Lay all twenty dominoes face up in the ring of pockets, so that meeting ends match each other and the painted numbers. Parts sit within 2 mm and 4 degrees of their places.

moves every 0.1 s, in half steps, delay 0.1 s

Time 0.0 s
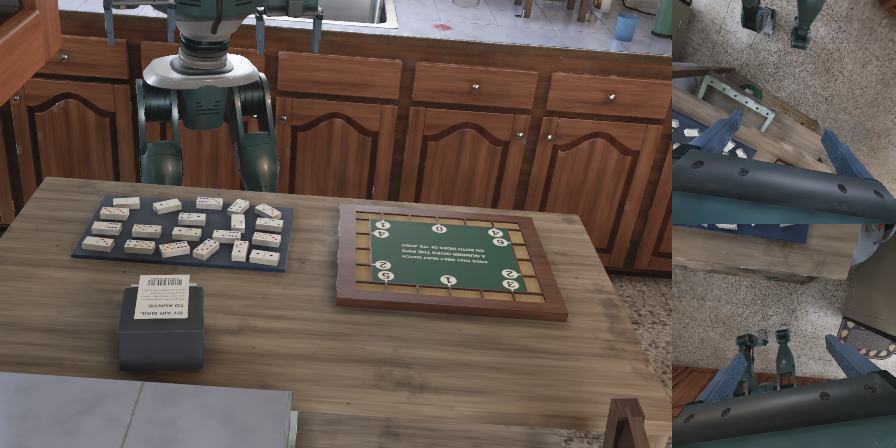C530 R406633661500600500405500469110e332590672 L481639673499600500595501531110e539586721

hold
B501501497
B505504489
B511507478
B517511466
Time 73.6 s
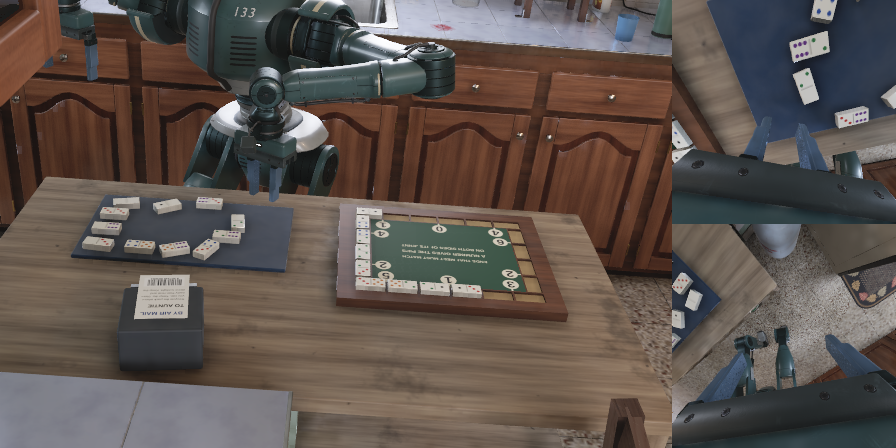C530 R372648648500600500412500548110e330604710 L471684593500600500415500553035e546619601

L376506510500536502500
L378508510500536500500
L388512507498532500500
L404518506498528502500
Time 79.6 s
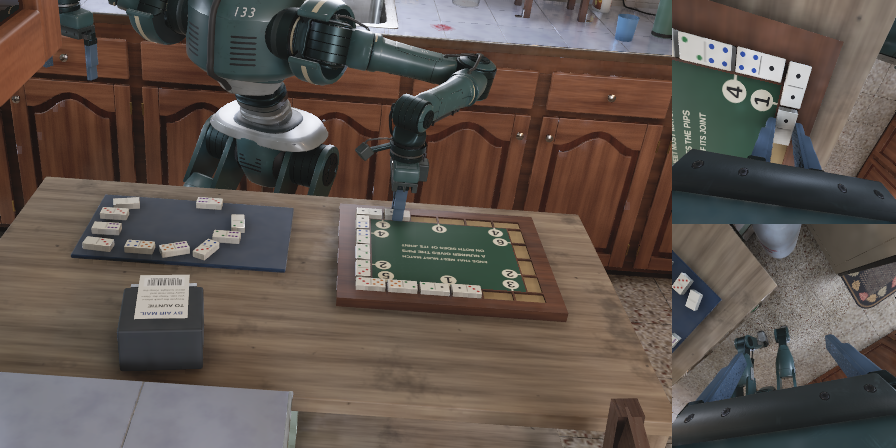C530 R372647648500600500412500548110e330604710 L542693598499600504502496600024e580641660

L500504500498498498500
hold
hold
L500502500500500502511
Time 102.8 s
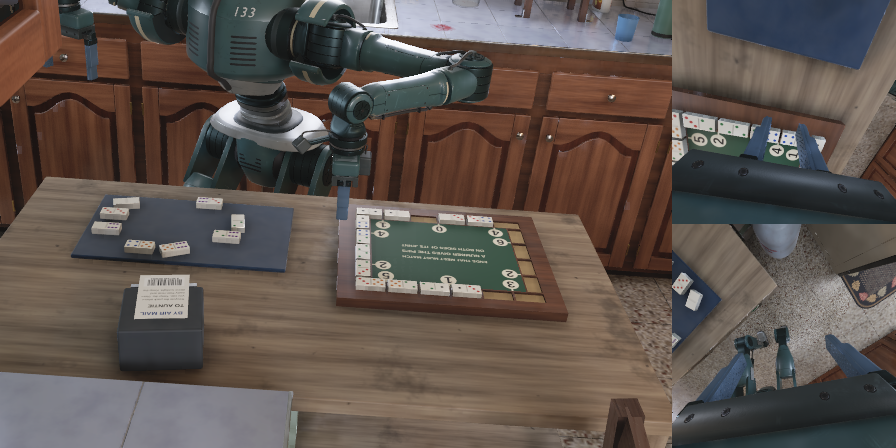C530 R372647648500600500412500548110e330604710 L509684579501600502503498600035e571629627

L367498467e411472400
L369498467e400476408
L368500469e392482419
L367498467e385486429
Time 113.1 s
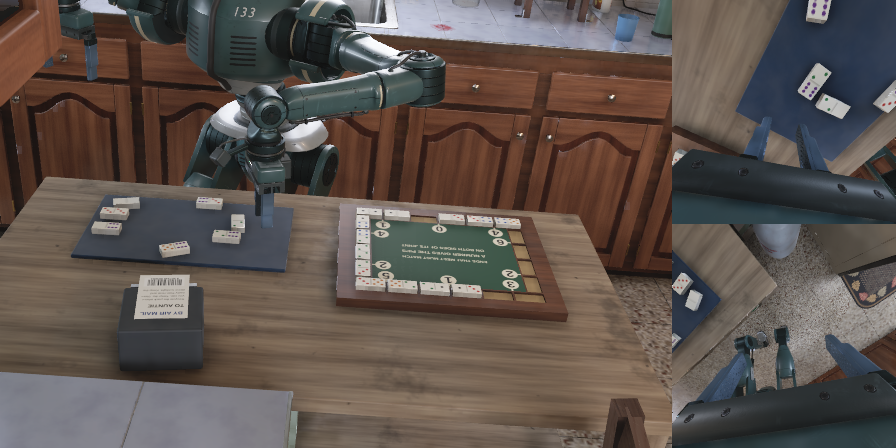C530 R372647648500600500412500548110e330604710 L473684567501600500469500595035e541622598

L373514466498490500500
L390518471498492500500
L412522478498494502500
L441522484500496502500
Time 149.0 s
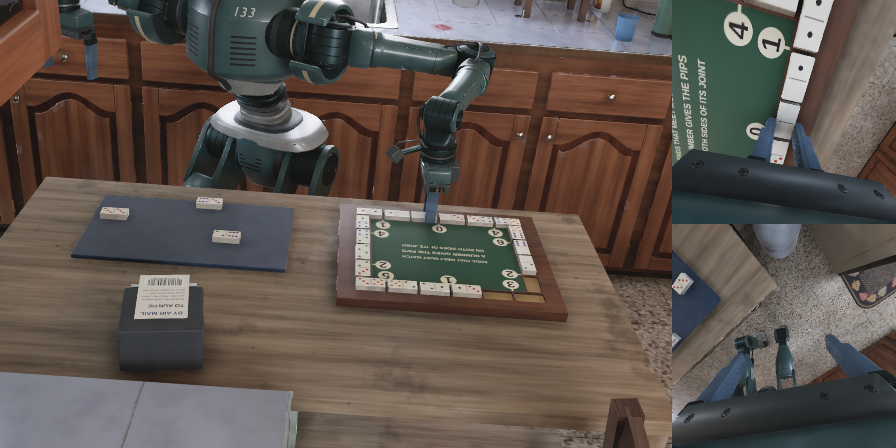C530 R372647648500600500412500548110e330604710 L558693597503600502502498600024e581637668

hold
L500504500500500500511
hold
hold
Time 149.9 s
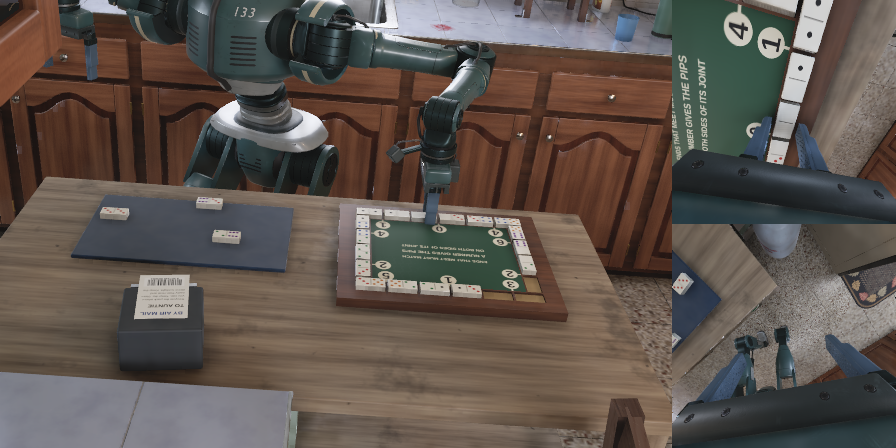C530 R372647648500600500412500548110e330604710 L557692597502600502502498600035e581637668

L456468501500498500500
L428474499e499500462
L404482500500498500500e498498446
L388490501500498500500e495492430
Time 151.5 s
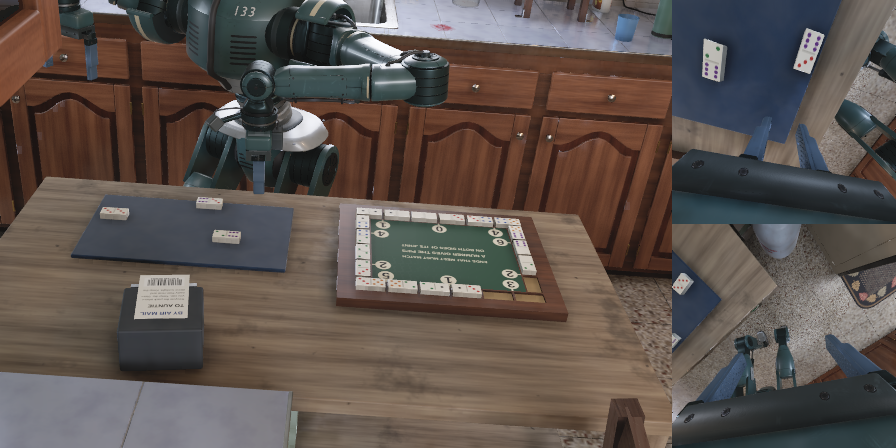C530 R372647648500600500412500548110e330604710 L468684601502600501494499600035e543622598

L383504512
L398508511500498502500
L418512507
L442512504498498502500
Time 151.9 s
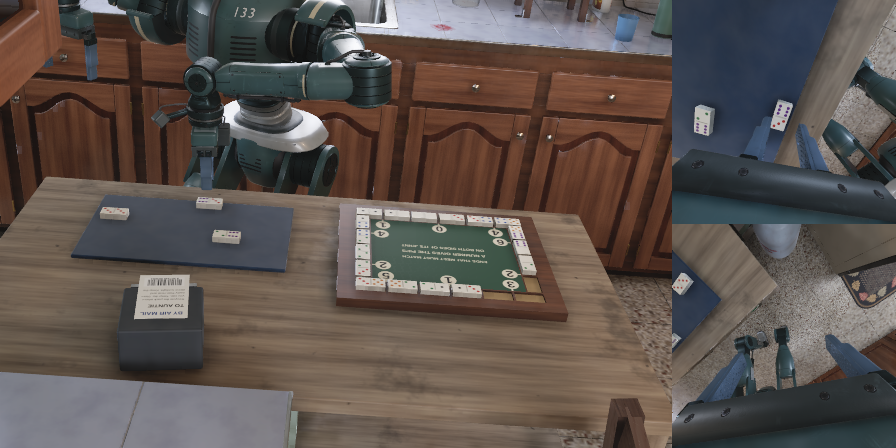C530 R372647648500600500412500548110e330604710 L441686604501600501492499600035e512621588

L466510504
L484504503
hold
L500500498
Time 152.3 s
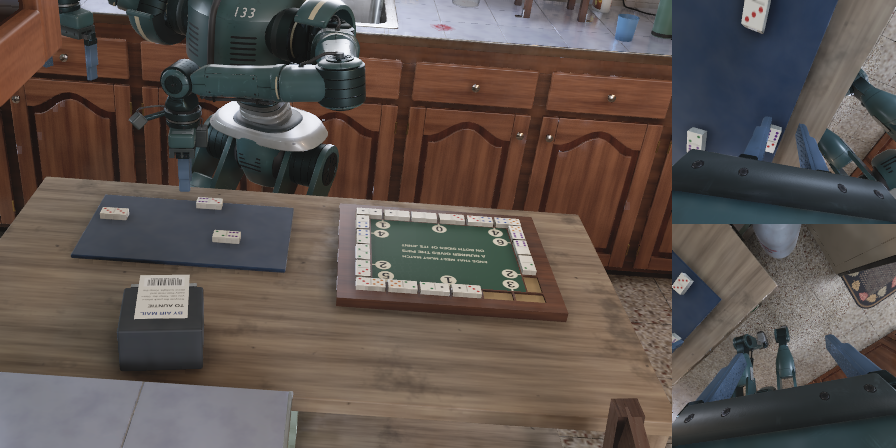C530 R372647648500600500412500548110e330604710 L435687605501600501492500600035e507622588

hold
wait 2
B499502499
B497508495
B494516490
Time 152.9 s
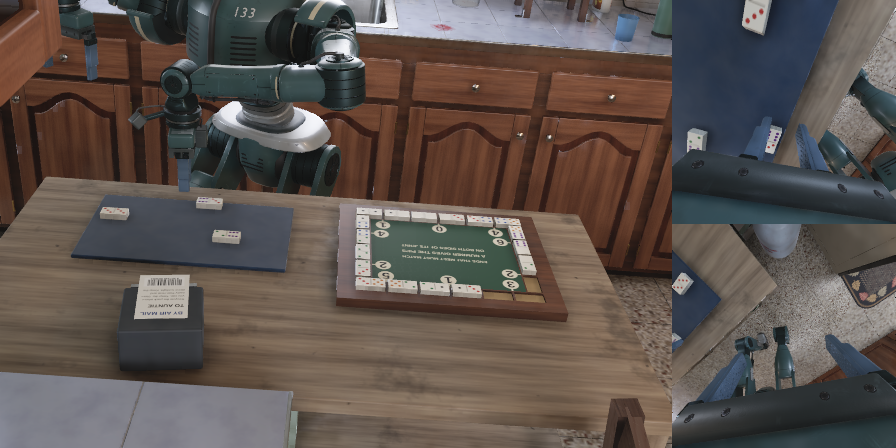C530 R372648648500600500412500548110e332604711 L435687605500600500492500600035e508622587

B492524485
B491528481
B490530480
B490529481
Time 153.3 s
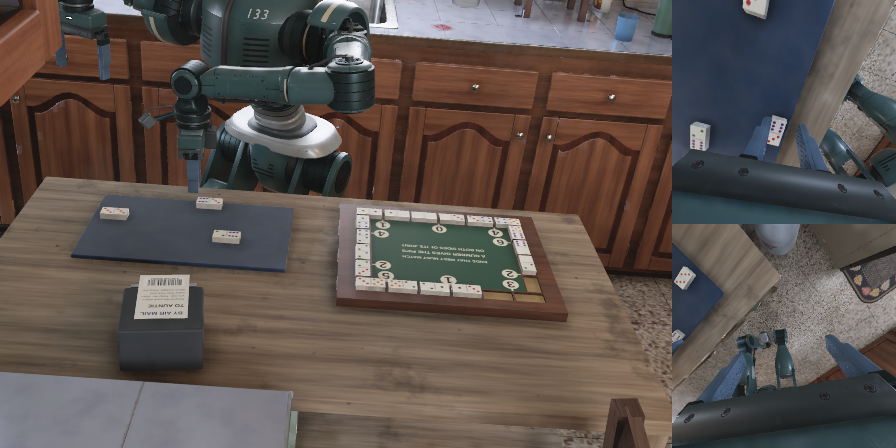C530 R380647650500600500414500552110e340604714 L440687604500600500496500600035e512622584

B492525484
B494519488
B496511493
hold
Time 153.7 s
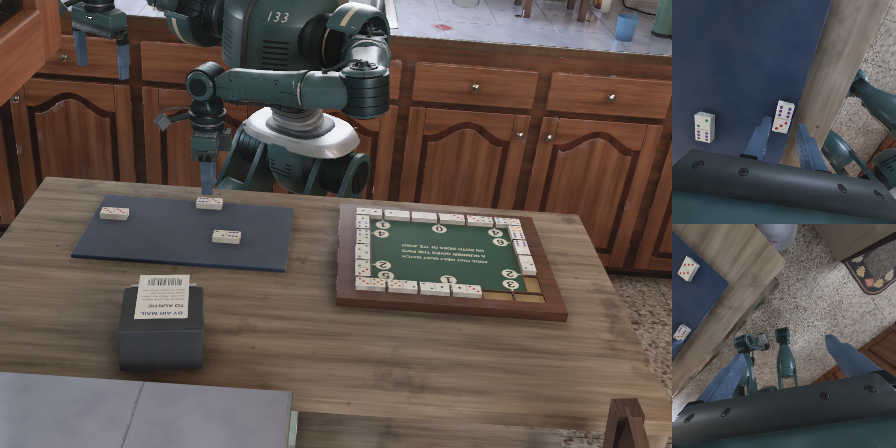C530 R389647652500600500417500556110e353604718 L447687603500600500501500600035e518622579

hold
hold
hold
hold
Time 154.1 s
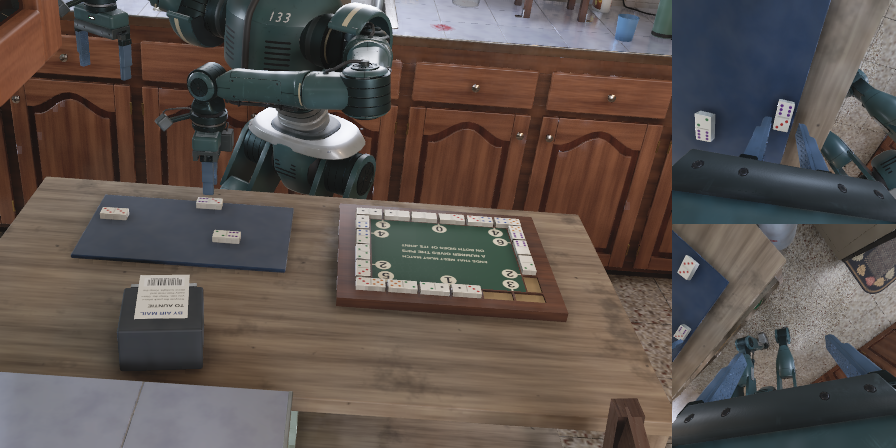C530 R389647652500600500417500556110e353604718 L447687603500600500501500600035e518622579

hold
hold
L500512500
L498524498
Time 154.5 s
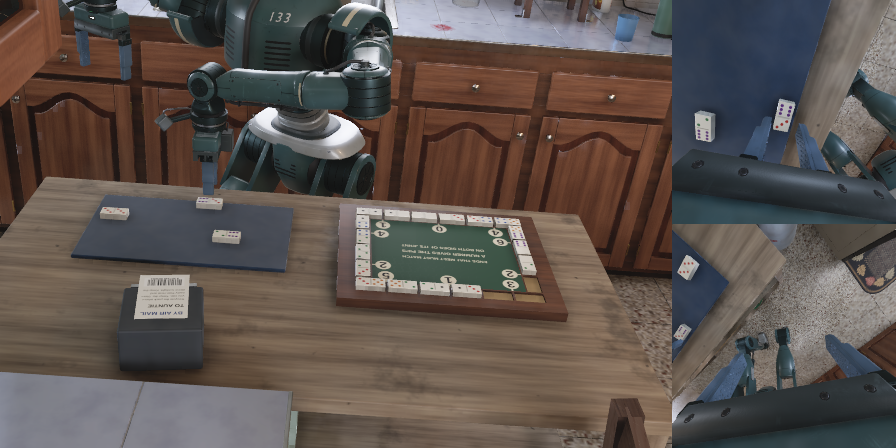C530 R389647652500600500417500556110e353604718 L447687603500600500501500600035e518622579

L498526498
L500520500
L500518500
L500518500
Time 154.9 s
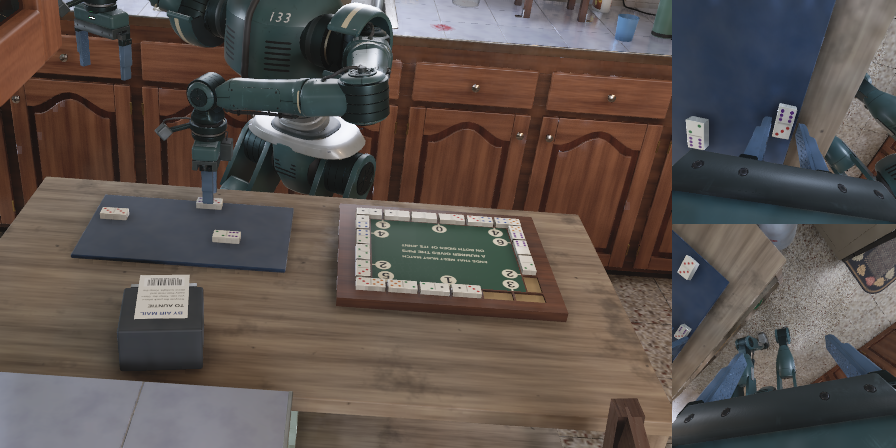C530 R389647652500600500417500556110e353604718 L447692603500600500501500600035e518625579

L500516500
L500508500500500500480
hold
L500500500
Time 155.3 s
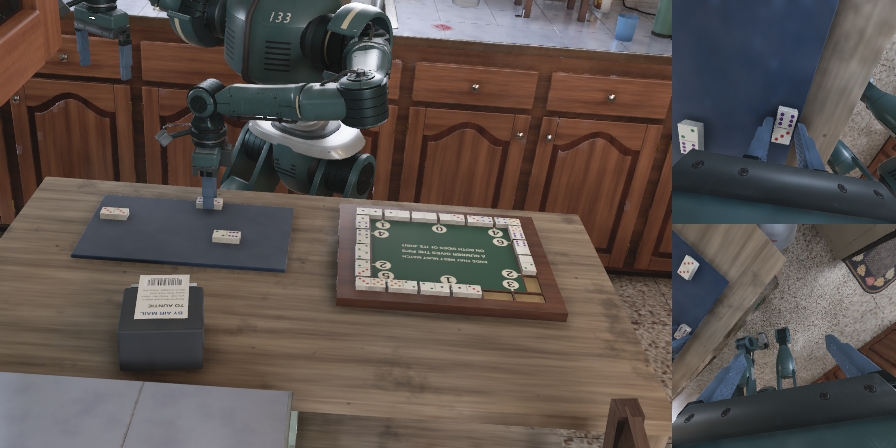C530 R389647652500600500417500556110e353604718 L447695603500600500501500600026e517626579

hold
L500498500
L502482500
L506464498500496502500
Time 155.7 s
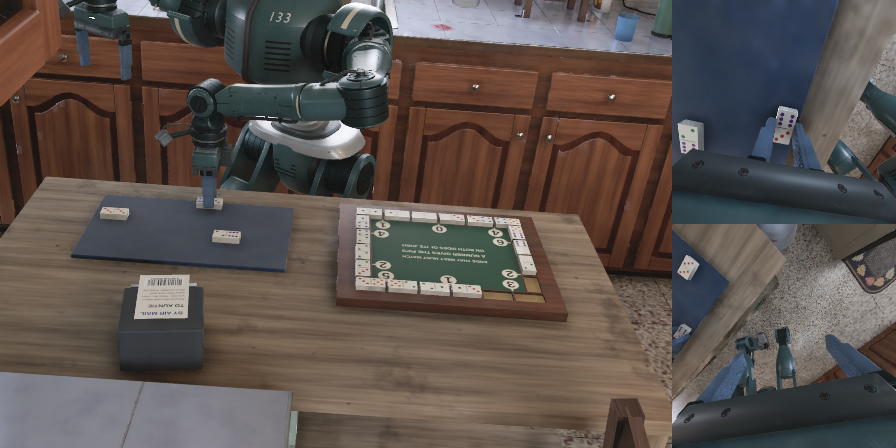C530 R389647652500600500417500556110e353604718 L447695603501600500501500600024e517626579

L523458488500486500500
L545462479500474500500
L572470467498456500500
L597480457498440500500
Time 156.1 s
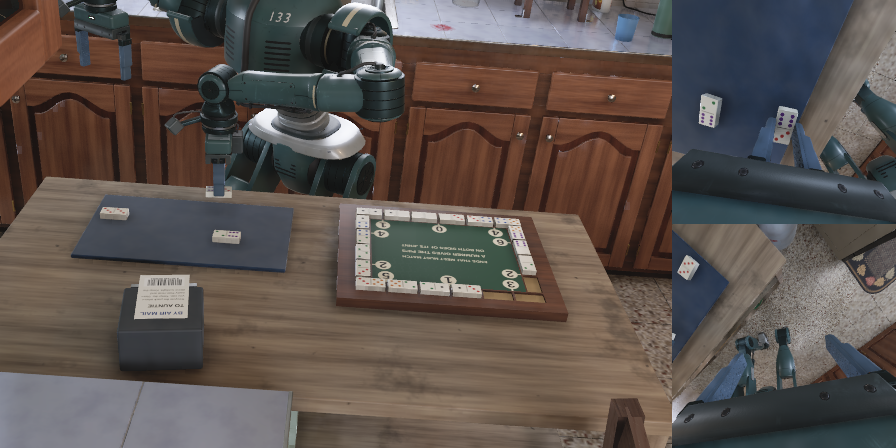C530 R389647652500600500417500556110e353604718 L454686599500600500487500599024e524623579

L613488450500432500500e626494528
L619494446500428498500
L621498444498426498500
L623500444498424500500
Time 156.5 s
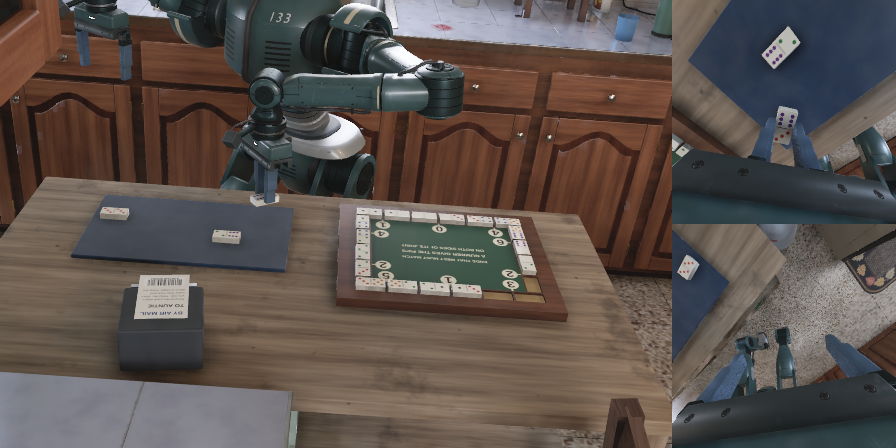C530 R389647652500600500417500556110e353604718 L479684588500600499439501579024e551622585

L621500446498426500500
L621500444498426500500
L620502442498426500500
L622502442500424500500
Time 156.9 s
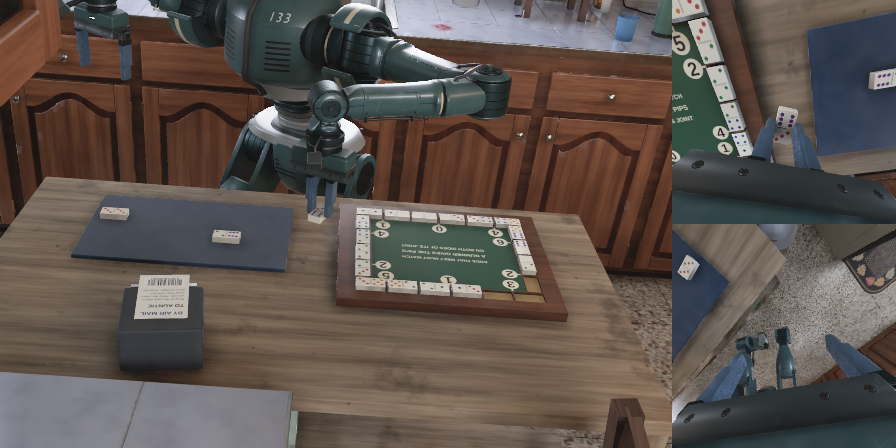C530 R389647652500600500417500556110e353604718 L506684576500600498406501534024e575627600

L621500444498426500500
L620500442498426500500
L622500442498426500500
L620500442498426500500e523512541
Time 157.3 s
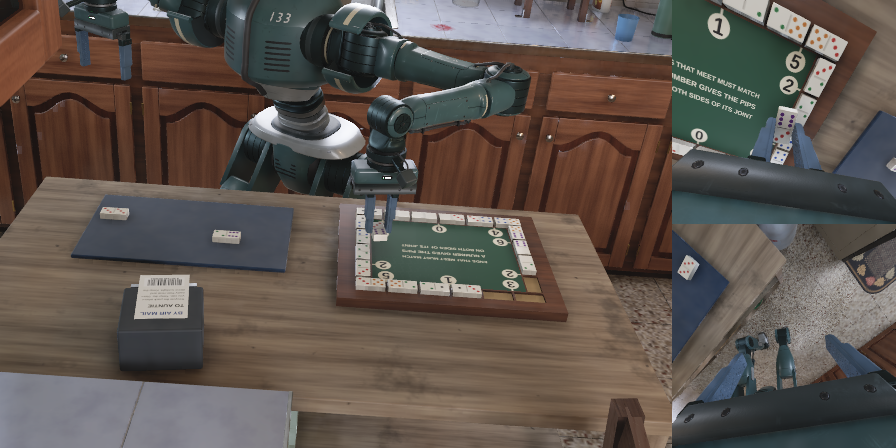C530 R389647652500600500417500556110e353604718 L532684564501600498402500479024e587630615

L620500442498424500500e514514529
L620500442498424502500
L622500440496426502500
L622502440496426500500
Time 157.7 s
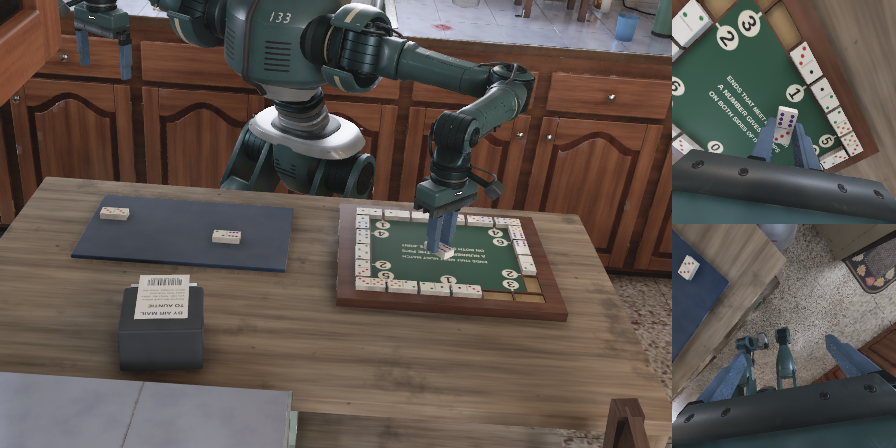C530 R389647652500600500417500556110e353604718 L559684552501600497429498429024e591632621

L620502440498426500500
L612504442498430500500
L599504449496440500500
L579504459496452500500
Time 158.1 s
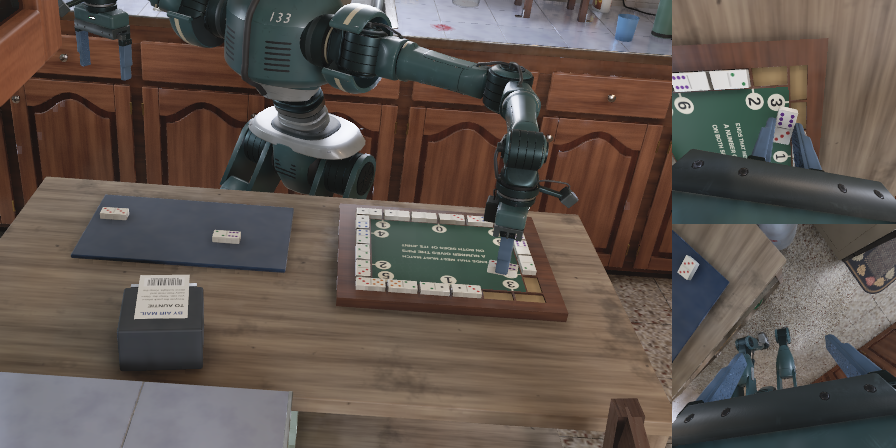C530 R389647652500600500417500556110e353604718 L585684540502600496476497403024e589631618

L554504470498466500500
L531504482498480500500
L511504489498492498500
hold
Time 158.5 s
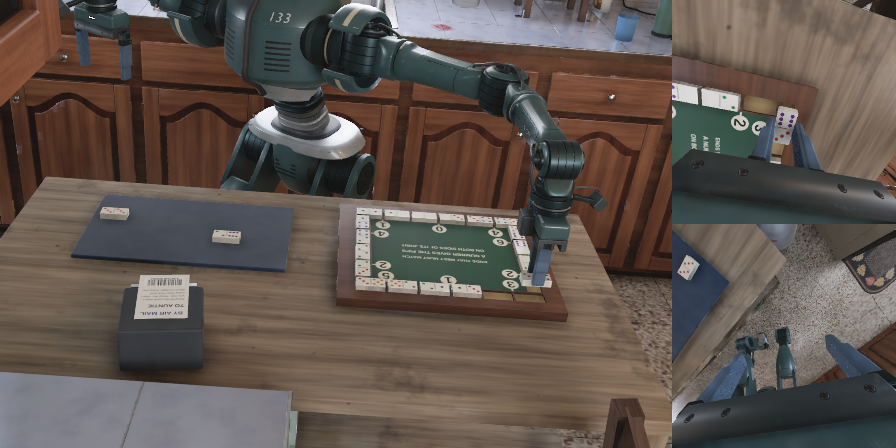C530 R389647652500600500417500556110e353604718 L596685535502600495498495400024e586630613

L498500498500500500500
hold
hold
hold
L494512498
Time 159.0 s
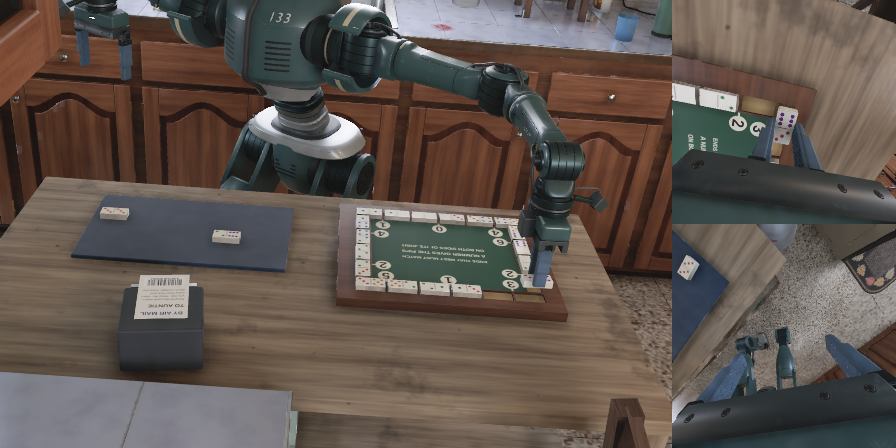C530 R389647652500600500417500556110e353604718 L596685535502600495499495400024e586630613

L492524497500502500500
L494524496
L498518500
L500516500
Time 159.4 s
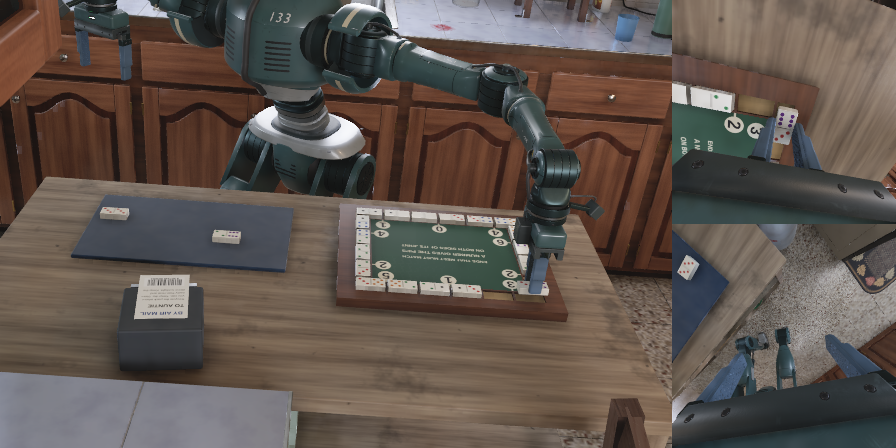C530 R389647652500600500417500556110e353604718 L594689534502600495498495400024e585630612

L500514500
L498510500
L498506502
L500506502504500504500
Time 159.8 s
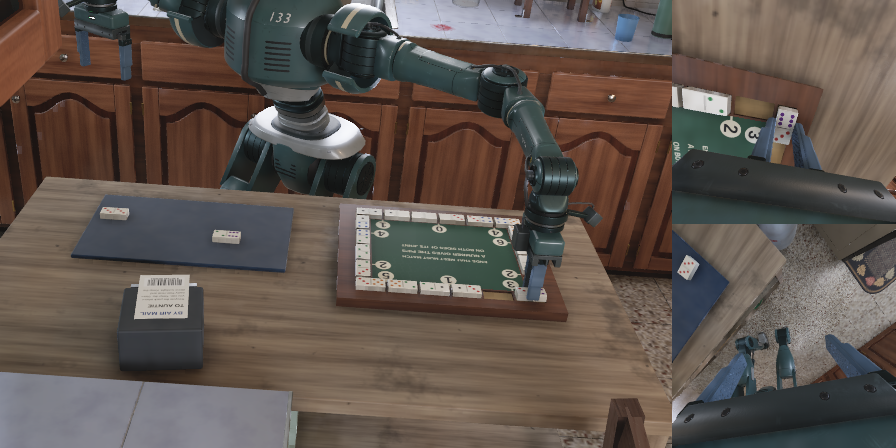C530 R389647652500600500417500556110e353604718 L594692534502600495498495400024e585630612

L500506500508500505500
hold
hold
hold
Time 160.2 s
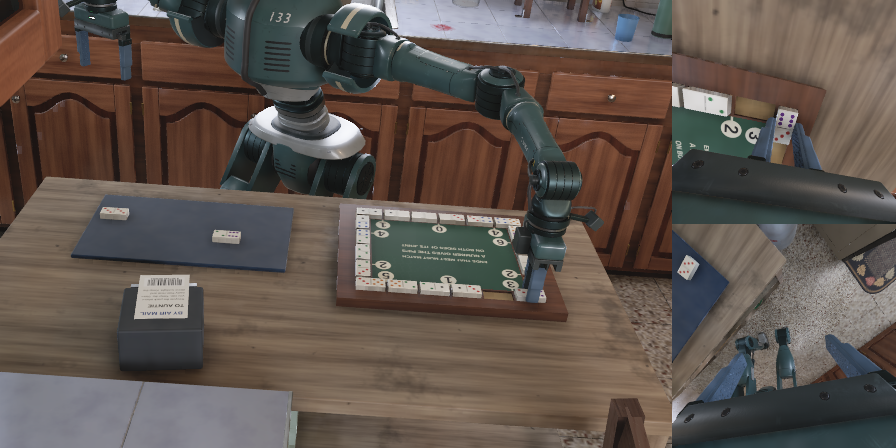C530 R389647652500600500417500556110e353604718 L594693534500600498498498400024e583630609

L500500500500500500511
hold
hold
hold
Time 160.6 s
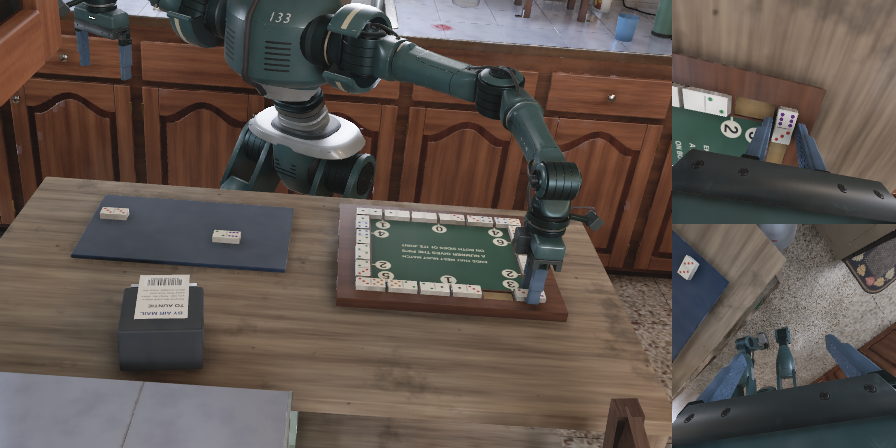C530 R389647652500600500417500556110e353604718 L594693534500600498498498400035e583630609

L498492500
L498478500
L486468505500508500500
L465468510500518500500
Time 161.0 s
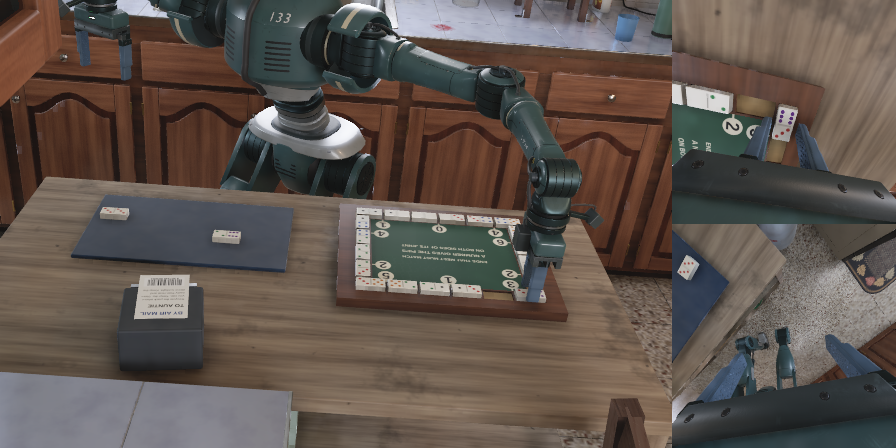C530 R389647652500600500417500556110e353604718 L594691534500600498498498400035e584630610

L435472518500530500500
L408478526500544500500
Re500500498 L388488534500554498500e511510517
L374494536502560498500
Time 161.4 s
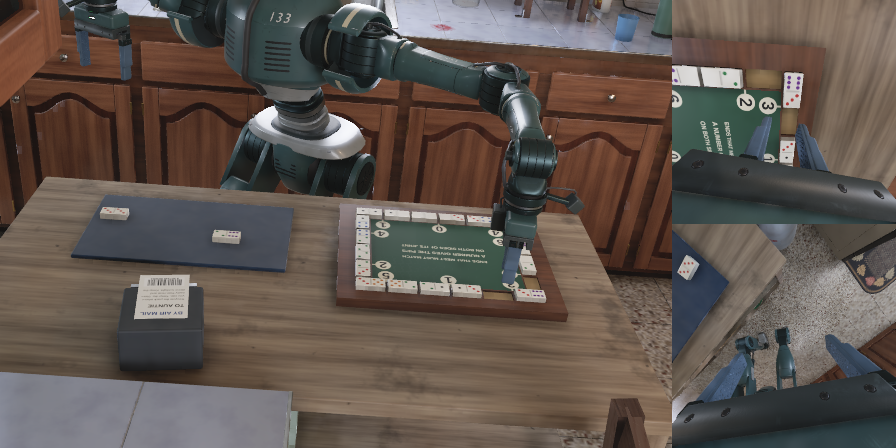C530 R389647652500600500417500556110e353604718 L578685539500600498471498404035e587631615

L368496537502562500500
L366500539502564500500
L364500539500564500500
L364500539500564500500
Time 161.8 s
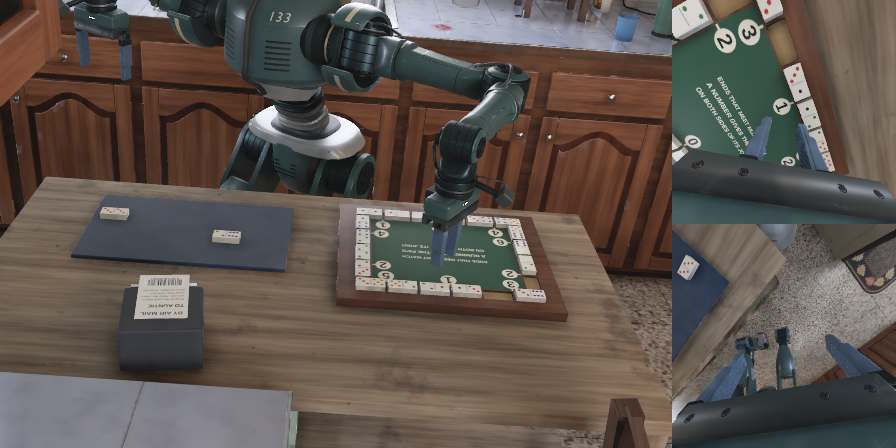C530 R389647652500600500417500556110e353604718 L553684546501600499435500424035e586630614

L366500537502564500500
L366500537502564500500
L366500537502564500500
L366500539500562500500e438482442
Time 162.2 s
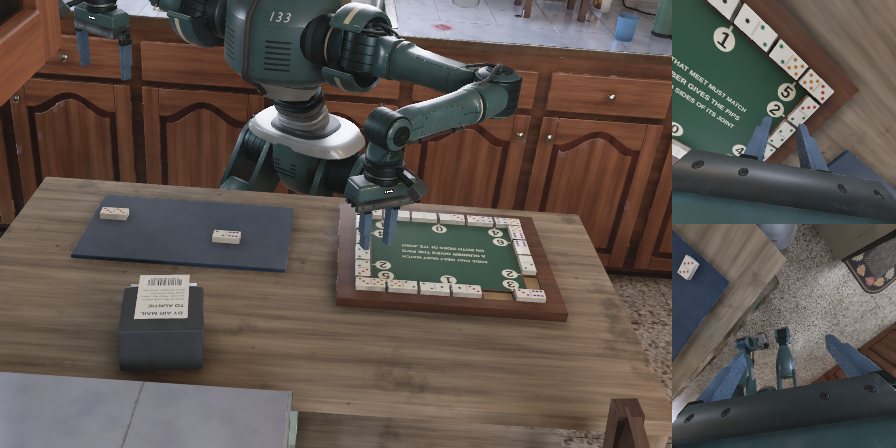C530 R389647652500600500417500556110e353604718 L520684555501600499405501468035e576627601

L366500537500564502500e426478439
L368498535500564500500e416478439
L368500537502564500500
L366500537502562500500
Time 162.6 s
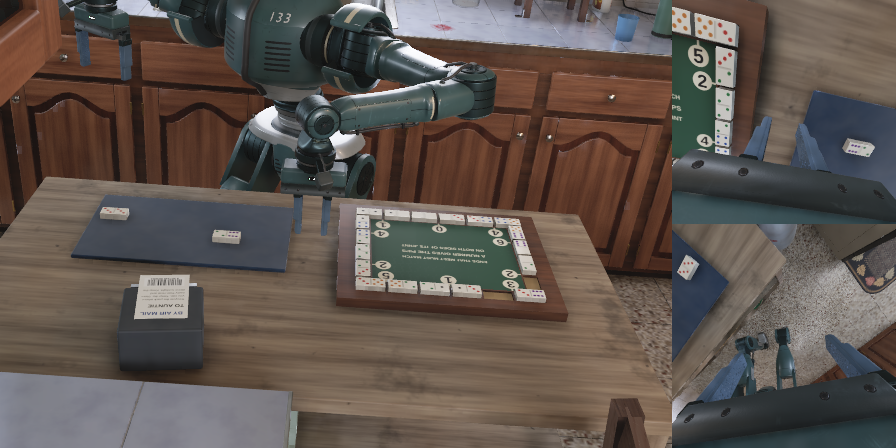C530 R389647652500600500417500556110e353604718 L495684562501600499400501509035e564624591

L366500537500562500500
L368500537500562500500
L368498535500564502500e378490474
L366498535500564502500e373490484
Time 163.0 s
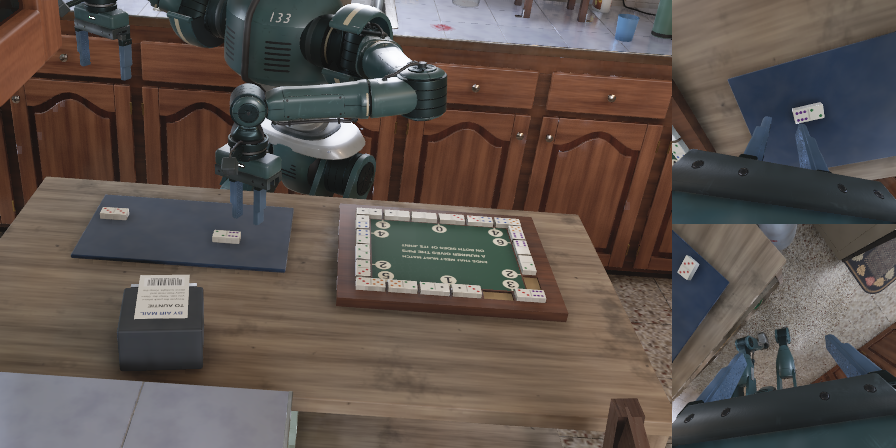C530 R389647652500600500417500556110e353604718 L466684570501600499416501554035e539622581

L366500535500562500500e369498495
L366502537500562500500e368504507
L368506537500562500500e371510519
L368510535500562502500e372514531
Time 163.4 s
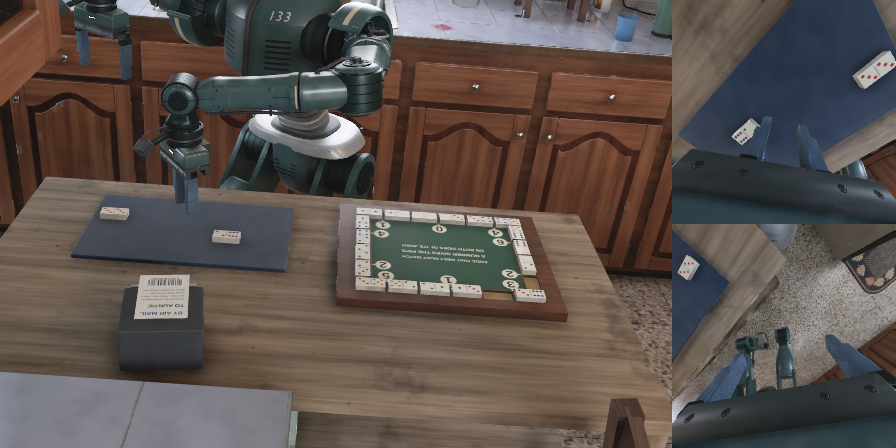C530 R389647652500600500417500556110e353604718 L436684578501600500450501586035e511621580

L380514530500556502500e384516538
L401518525500546502500e402516541
L425518519500536502500
L451520511498524500500
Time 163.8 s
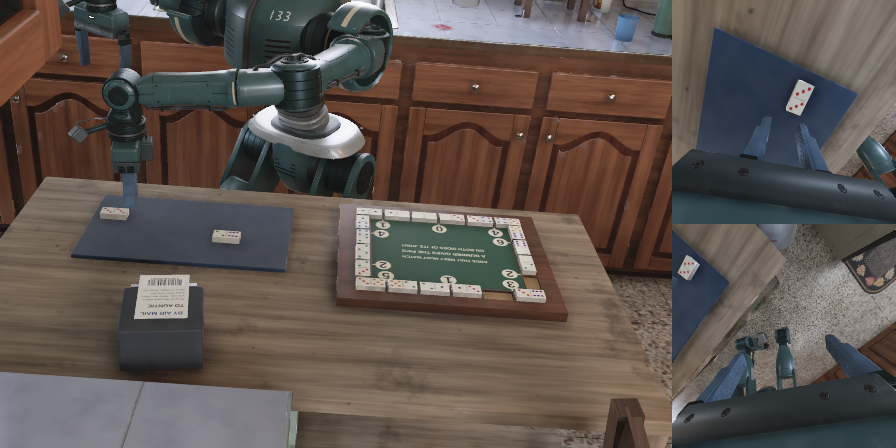C530 R389647652500600500417500556110e353604718 L411687585500600500489500599035e486624587

L474514504498512500500
hold
L500502498
hold
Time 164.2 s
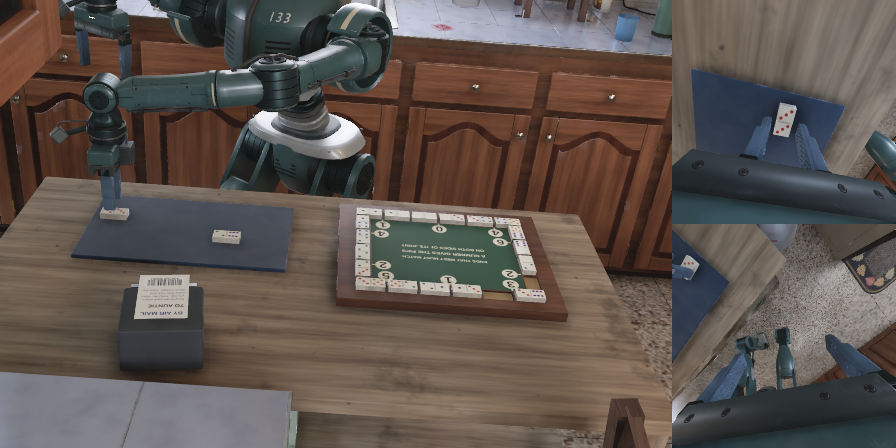C530 R389647652500600500417500556110e353604718 L404690587501600500501500600035e478626592

hold
hold
L500510500502500502500
L502518502
L502522502
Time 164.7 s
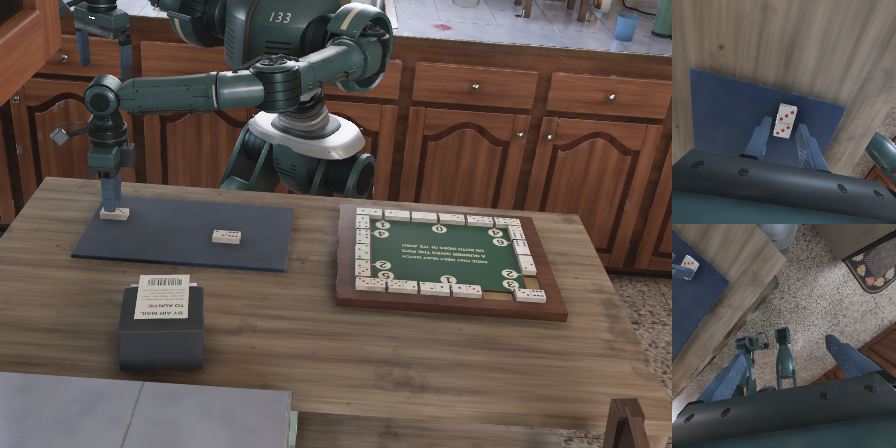C530 R389647652500600500417500556110e353604718 L404692587500600500501500600035e479627591

L500520500
L500514500
L500508500500500500480
hold
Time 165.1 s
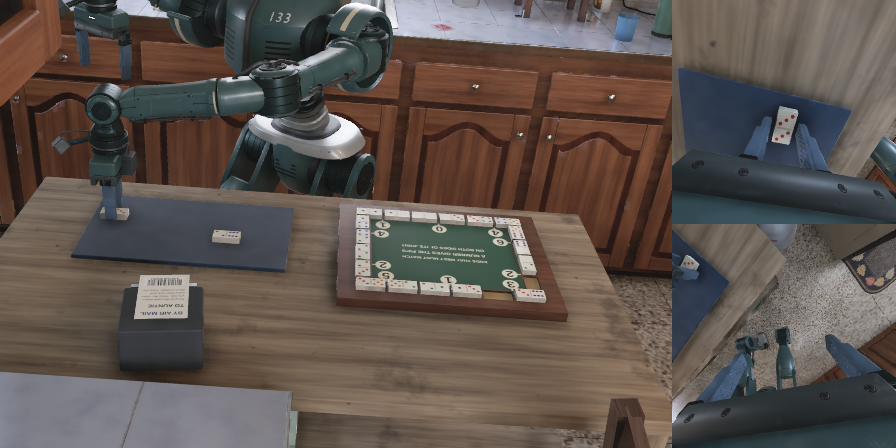C530 R389647652500600500417500556110e353604718 L404695587500600500501500600029e479629591

hold
hold
L500498500
L502482500
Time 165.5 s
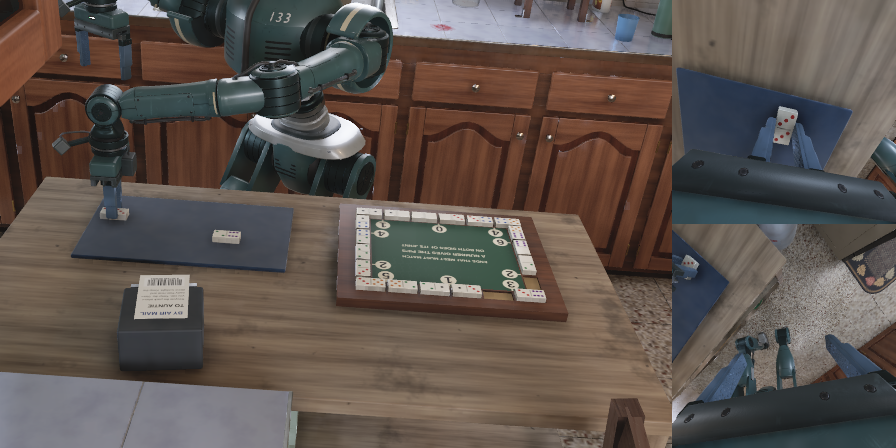C530 R389647652500600500417500556110e353604718 L404695587500600500501500600024e479629591

L508464497
L526458492
L549460485
L581470477
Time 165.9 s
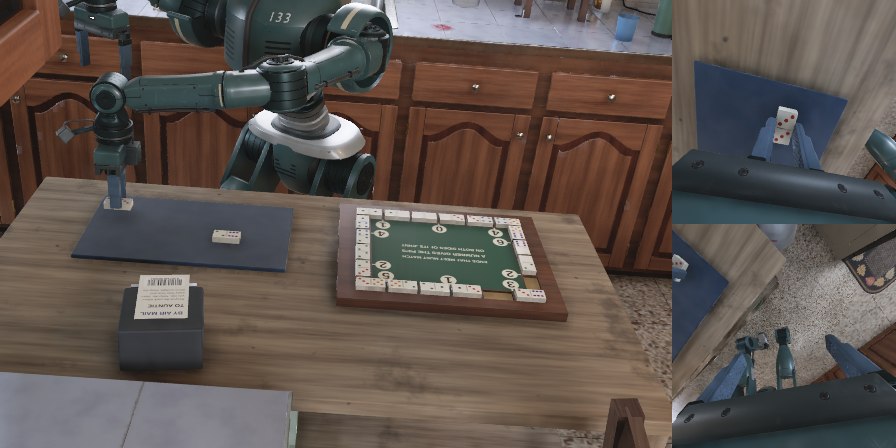C530 R389647652500600500417500556110e353604718 L410687586499600500501500600024e485625588

L606478469500500498500
L622490464
L634494461500500498500
L636500461
